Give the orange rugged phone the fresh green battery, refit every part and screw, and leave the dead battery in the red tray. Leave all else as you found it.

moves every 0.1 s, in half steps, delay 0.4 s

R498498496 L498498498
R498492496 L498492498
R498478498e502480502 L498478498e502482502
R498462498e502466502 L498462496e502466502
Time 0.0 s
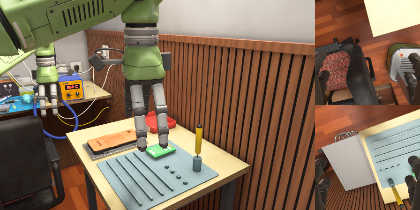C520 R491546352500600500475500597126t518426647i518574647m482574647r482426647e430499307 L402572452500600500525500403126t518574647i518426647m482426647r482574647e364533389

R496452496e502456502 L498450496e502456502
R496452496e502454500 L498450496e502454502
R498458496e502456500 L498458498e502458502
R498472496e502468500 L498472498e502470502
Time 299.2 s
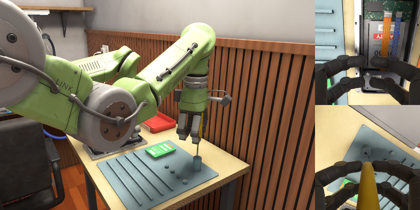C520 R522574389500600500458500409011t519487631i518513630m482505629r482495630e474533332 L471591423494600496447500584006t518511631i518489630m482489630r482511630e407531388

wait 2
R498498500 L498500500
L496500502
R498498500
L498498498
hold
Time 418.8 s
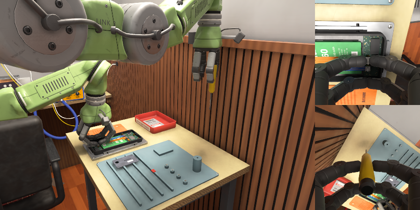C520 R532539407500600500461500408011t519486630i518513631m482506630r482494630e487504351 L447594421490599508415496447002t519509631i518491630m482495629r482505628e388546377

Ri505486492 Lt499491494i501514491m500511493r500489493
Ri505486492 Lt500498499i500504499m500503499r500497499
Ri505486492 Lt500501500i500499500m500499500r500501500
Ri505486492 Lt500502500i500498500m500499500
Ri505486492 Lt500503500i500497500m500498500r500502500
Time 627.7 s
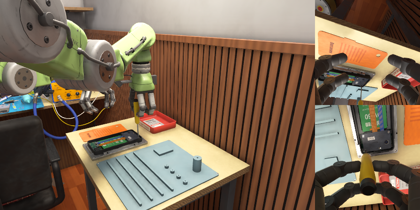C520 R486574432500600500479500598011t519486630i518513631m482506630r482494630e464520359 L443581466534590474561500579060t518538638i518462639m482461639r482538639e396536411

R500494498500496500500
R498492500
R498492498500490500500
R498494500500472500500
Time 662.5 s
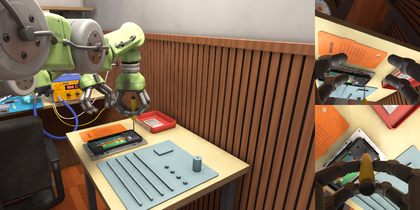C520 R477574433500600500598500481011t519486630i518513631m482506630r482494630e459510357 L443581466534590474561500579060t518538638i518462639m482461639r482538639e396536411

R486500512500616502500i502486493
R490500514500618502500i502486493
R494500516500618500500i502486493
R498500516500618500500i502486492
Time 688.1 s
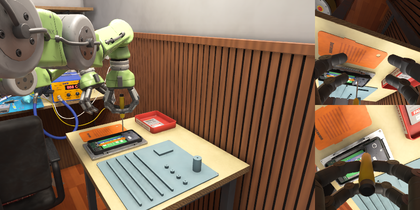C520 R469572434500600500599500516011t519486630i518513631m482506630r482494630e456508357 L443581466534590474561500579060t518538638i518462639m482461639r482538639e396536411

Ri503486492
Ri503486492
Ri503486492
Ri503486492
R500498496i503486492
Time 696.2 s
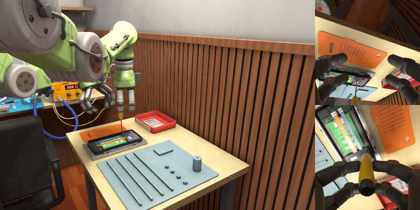C520 R471573440500600500477500597011t519486630i518513631m482506630r482494630e457516364 L443581466534590474561500579060t518538638i518462639m482461639r482538639e396538411

R480498499500386500500i504486492
R480498495500384500500i504487492
R480498489500384500500i504487492
R482496486500384500500i504486492
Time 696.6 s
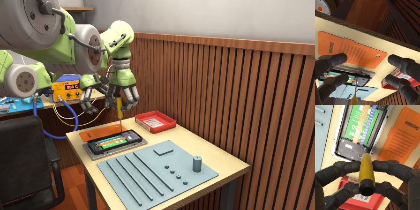C520 R468572443500600500413500548011t519486630i518513631m482506630r482494630e456512366 L443581466534590474561500579060t518538638i518462639m482461639r482538639e396538411

R484498484500384500500i504486492
R487498480500386500500i504487492
R491498478500386500500i504487492
R497498478500384500500i504486492
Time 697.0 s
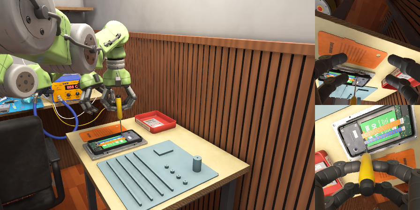C520 R464573442500600500406500466011t519486630i518513631m482506630r482494630e454512366 L443581466534590474561500579060t518538638i518462639m482461639r482538639e396538411

R501498476500384500500i504486492
R505498476500384500500i504487492
R509498478500386500500i504487492
R513498480498384500500i504486492
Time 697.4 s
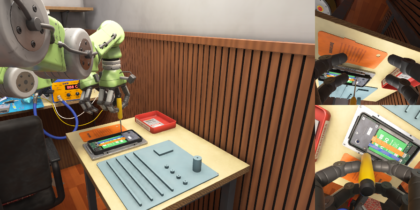C520 R461572439500600500463500407011t519486630i518513631m482506630r482494630e453514362 L443581466534590474561500579060t518538638i518462639m482461639r482538639e396538411

R514498484498384500500i504486492
R516496488500384500500i504486492
R518496490500392500500i504487493e508482494 Le502500502
R516498492500410500500i504487493e508482498
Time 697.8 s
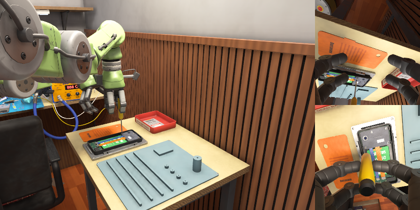C520 R463572435500600500545500411011t519486630i518513631m482506630r482494630e453515358 L443581466534590474561500579060t518538638i518462639m482461639r482538639e396538411

R512498496500436500500i504486492e506486502
R504498496500466500500i504486492
Ri504486492
Ri504486492
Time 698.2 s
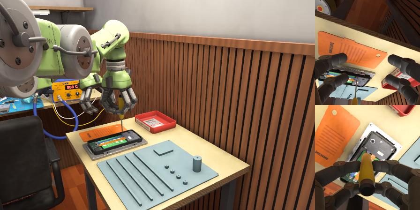C520 R466572433500600500596500471011t519486630i518513631m482506630r482494630e454512356 L443581466534590474561500579060t518538638i518462639m482461639r482538639e396538411

R500498498i504486492
Ri504486492
Ri504486492
Ri504486492
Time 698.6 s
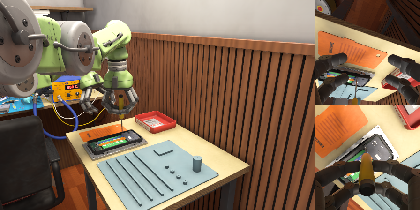C520 R467572433500600500600500493011t519486630i518513631m482506630r482494630e455511356 L443581466534590474561500579060t518538638i518462639m482461639r482538639e396538411

Ri504486492
Ri504486492
Ri504486492
R500500496i504486492
R500502498i504486492
R500504500i504486492
R500504500i504486492
R500502498i504486492
R500502496i504486492
R498504496i504486492
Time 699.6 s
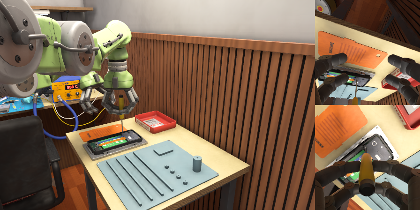C520 R468573433500600500600500492011t519486630i518513631m482506630r482494630e455511357 L443581466534590474561500579060t518538638i518462639m482461639r482538639e396538411

Ri504486492
Ri504486492
Ri504487492
Ri504487493
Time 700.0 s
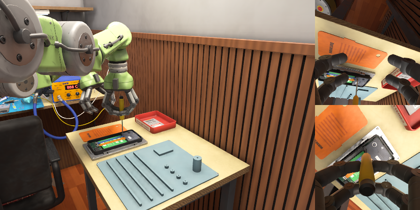C520 R468574433500600500600500492011t519486630i518513631m482506630r482494630e455511357 L443581466534590474561500579060t518538638i518462639m482461639r482538639e396538411

R498500498500506500500i504487493
R492500498500530500500i504487493
R486500498500560500500i504487493
R482500500500590500500i504487493
R482500504502608500500i504487493
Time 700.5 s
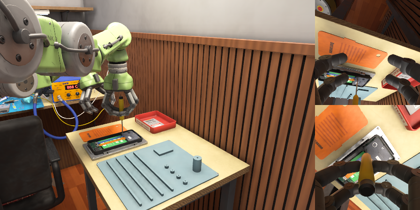C520 R467574433500600500600500492011t519486630i518513631m482506630r482494630e455511357 L443581466534590474561500579060t518538638i518462639m482461639r482538639e396538411

R484500508502616500500i504487493
R486500512500618502500i504487493
R488500516500618502500i504487493
R494500516500618500500i504487493
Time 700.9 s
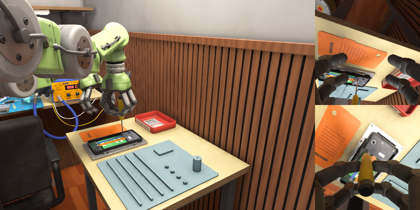C520 R465574434501600500583500445011t519486630i518513631m482506630r482494630e453513357 L443581466534590474561500579060t518538638i518462639m482461639r482538639e396538411

R498500516500618500500i504487493
R502500516500618500500i504487493
R506500516500618500500i504487493
R512500514502618500500i504487493
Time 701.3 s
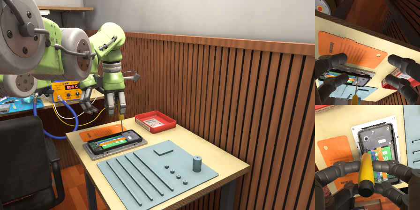C520 R462574437500600500523500403011t519486630i518513631m482506630r482494630e453514360 L443581466534590474561500579060t518538638i518462639m482461639r482538639e396538411

R514500510502618500500i504486492
R516500506502618500500i504486493
R518500504500618500500i504487492
R520500501500618500500i504487492
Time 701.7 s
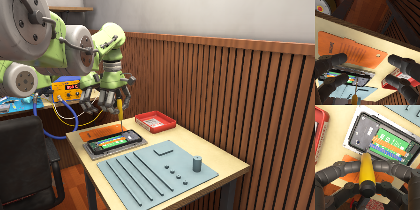C520 R462574441500600499441500419011t519486630i518513631m482506630r482494630e453512364 L443581466534590474561500579060t518538638i518462639m482461639r482538639e396538411

R520500495502618500500i504486492
R520500491502618500500i504486492
R516500486502618500500i504486493
R514500482500618500500i504486493
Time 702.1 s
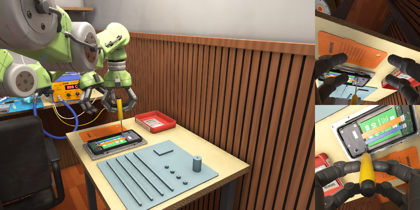C520 R466574443500600499400500504011t519486630i518513631m482506630r482494630e455510367 L443581466534590474561500579060t518538638i518462639m482461639r482538639e396538411

R513500480500618500500i504486492
R509500480500612500500i504486492
R504500482502590500500i504486492
R502498484502562500500i504486492
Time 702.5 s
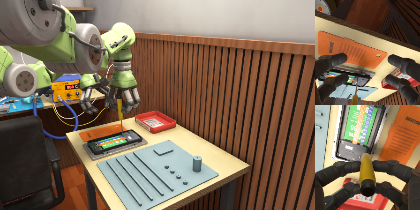C520 R470574442500600500430500572011t519486630i518513631m482506630r482494630e457512366 L443581466534590474561500579060t518538638i518462639m482461639r482538639e396538411

R500496492500522500500i504486492
R500494498500494500500i504486492
R498492500i504486492
R498492500500488500500i504486492
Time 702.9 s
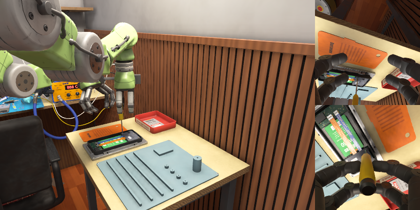C520 R472574439500600500506500600011t519486630i518513631m482506630r482494630e458517362 L443581466534590474561500579060t518538638i518462639m482461639r482538639e396538411

R498494502500468500500i504486492
R496494506500440500500i504486492
R492496510500412500500i504486492
R488496512500394500500i504486492
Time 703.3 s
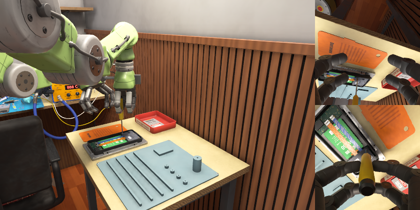C520 R472573439500600500508500600011t519486630i518513631m482506630r482494630e458517363 L443581466534590474561500579060t518538638i518462639m482461639r482538639e396538411

R486498510500386500500i504486492
R484496508502384500500i504486492
R482496504502384500500i504486492
R480498499500386500500i504486492
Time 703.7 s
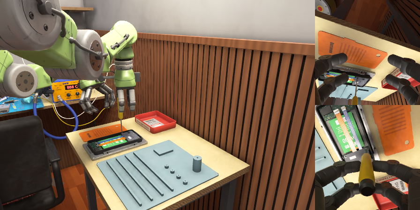C520 R471573441500600499468500595011t519486630i518513631m482506630r482494630e457514365 L443581466534590474561500579060t518538638i518462639m482461639r482538639e396538411

R480498495500384500500i504486492
R480498489500384500500i504486492
R482498486500386500500i504486492
R484496484500386500500i504486492
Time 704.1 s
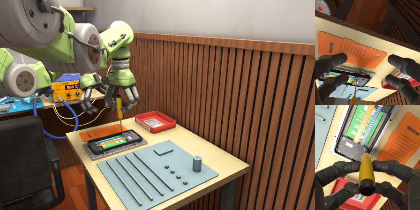C520 R468573443500600500408500539011t519486630i518513631m482506630r482494630e456511366 L443581466534590474561500579060t518538638i518462639m482461639r482538639e396538411

R489496480500384500500i504486492
R493498478500384500500i504486492
R495498478500384500500i504486492
R499498478500386500500i504486492
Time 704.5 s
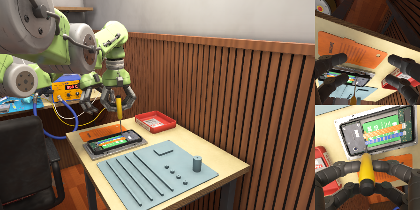C520 R464573442500600500410500457011t519486630i518513631m482506630r482494630e454512365 L443581466534590474561500579060t518538638i518462639m482461639r482538639e396538411

R505498478500384500500i504486492
R509498478500384500500i504486492
R512498482500384500500i504486492
R514498484498386500500i504486492
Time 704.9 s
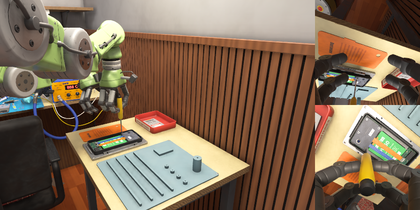C520 R462572438500600500473500404011t519486630i518513631m482506630r482494630e452514361 L443581466534590474561500579060t518538638i518462639m482461639r482538639e396538411

R516498488500386500500i504486492
R518498490500390500500i504486492
R516498492500410500500i504486492
R512496496500436500500i504486492
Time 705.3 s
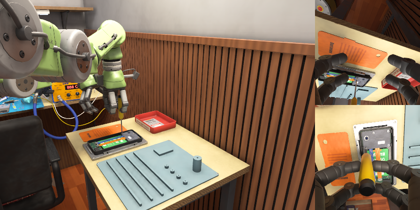C520 R463572434500600500555500416011t519486630i518513631m482506630r482494630e453514357 L443581466534590474561500579060t518538638i518462639m482461639r482538639e396538411

R504498498500466500500i504486492
Ri504486492
Ri504486492
Ri504486492
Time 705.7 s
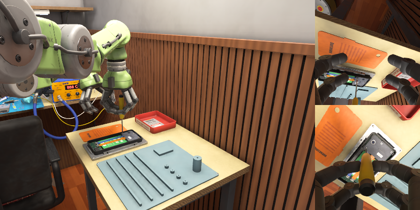C520 R467572433500600500597500477011t519486630i518513631m482506630r482494630e455512356 L443581466534590474561500579060t518538638i518462639m482461639r482538639e396538411

R500498496i504486492
Ri504486492
Ri504486492
Ri504486492
Ri504486492
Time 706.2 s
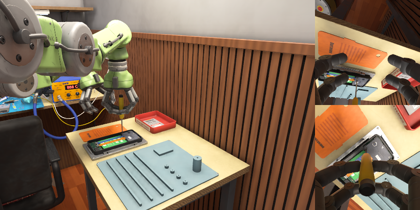C520 R467572433500600500600500492011t519486630i518513631m482506630r482494630e455511356 L443581466534590474561500579060t518538638i518462639m482461639r482538639e396538411

Ri504486492
Ri504486492
R500502498i504486492
R500504498i504486492
R500504498i504486492
R500504498i505486492
R500504498i505486492
Ri505486492
R498500496i505486492
